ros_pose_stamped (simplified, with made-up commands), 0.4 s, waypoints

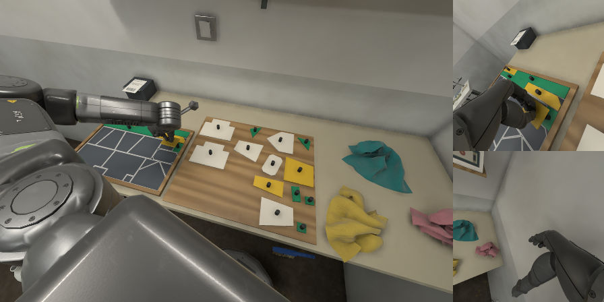R 348 -463 623, 0 0 -100, 87 -50 0, 96, tips 15 -12 123, 21 106 124, 4 106 125, -13 107 122, -28 104 102. L 329 499 69, 0 3 -100, -22 -97 -3, 4, tips 15 -35 124, 24 -55 126, 6 -54 125, -10 -43 56, -22 -42 51. Base. Head 33 52. Camera 54 42 601, 51 34 -79, 55 -84 0
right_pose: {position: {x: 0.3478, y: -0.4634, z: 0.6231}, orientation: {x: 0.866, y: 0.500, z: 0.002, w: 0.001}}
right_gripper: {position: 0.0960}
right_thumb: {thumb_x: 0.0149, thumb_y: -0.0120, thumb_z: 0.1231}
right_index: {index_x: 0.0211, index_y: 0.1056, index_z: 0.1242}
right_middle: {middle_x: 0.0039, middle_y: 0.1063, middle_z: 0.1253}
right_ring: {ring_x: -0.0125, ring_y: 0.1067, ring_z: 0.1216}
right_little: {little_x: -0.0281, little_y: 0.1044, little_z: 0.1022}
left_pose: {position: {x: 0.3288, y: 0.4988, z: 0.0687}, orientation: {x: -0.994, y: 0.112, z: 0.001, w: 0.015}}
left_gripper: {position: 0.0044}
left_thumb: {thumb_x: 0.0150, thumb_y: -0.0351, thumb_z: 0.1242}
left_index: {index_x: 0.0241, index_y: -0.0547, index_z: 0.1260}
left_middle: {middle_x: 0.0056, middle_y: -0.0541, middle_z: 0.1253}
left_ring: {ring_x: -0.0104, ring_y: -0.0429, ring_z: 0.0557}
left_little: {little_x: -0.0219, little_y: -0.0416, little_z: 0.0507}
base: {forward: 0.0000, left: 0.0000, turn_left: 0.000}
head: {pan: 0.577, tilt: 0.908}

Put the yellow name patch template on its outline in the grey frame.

right_pose: {position: {x: 0.3481, y: -0.4633, z: 0.6230}, orientation: {x: 0.866, y: 0.500, z: 0.002, w: 0.001}}
left_pose: {position: {x: 0.3219, y: 0.5284, z: 0.0417}, orientation: {x: -0.994, y: 0.106, z: -0.003, w: 0.017}}
left_gripper: {position: 0.0000}
left_thumb: {thumb_x: 0.0170, thumb_y: -0.0494, thumb_z: 0.1197}
left_index: {index_x: 0.0216, index_y: -0.0460, index_z: 0.1228}
left_middle: {middle_x: 0.0058, middle_y: -0.0482, middle_z: 0.1224}
left_ring: {ring_x: -0.0107, ring_y: -0.0437, ring_z: 0.0554}
left_little: {little_x: -0.0214, little_y: -0.0414, little_z: 0.0509}
base: {forward: -0.0001, left: -0.0002, turn_left: 0.000}
